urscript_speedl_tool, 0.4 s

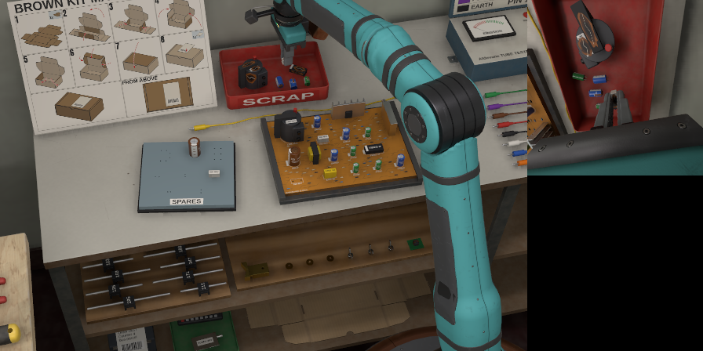R 63 1425 1526, 0 100 0, -32 0 95, 9. Camera 2287, 0 77 63, 100 -1 0

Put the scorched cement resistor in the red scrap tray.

speedl(in_tool([-0.001, -0.001, 0.070, 0.00, 0.00, 0.00]), a=5)
rq_move(254)
